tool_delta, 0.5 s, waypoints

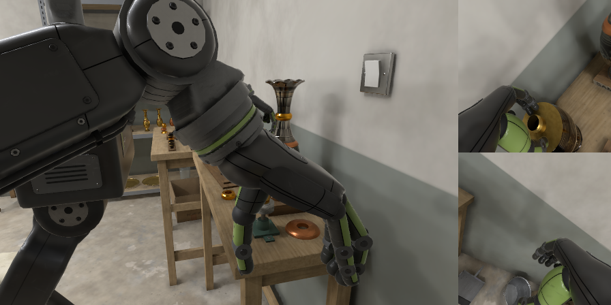R 55 185 239, 0 100 0, 100 0 7, 69, tips 15 5 125, 21 89 126, 4 89 125, -12 90 122, -27 89 109. L 120 244 1058, -1 100 -1, -100 -1 6, 46, tips 15 -17 124, 23 -79 125, 7 -77 125, -10 -40 65, -21 -39 57. Base. Camera 429, -1 30 96, 100 2 0

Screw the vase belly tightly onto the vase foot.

R500500500500500500501t500500500i500500500m500500500r500500500l499503499 L499500502499500393498t499499500i501502500m500500500r500500501l500500502 B500500500
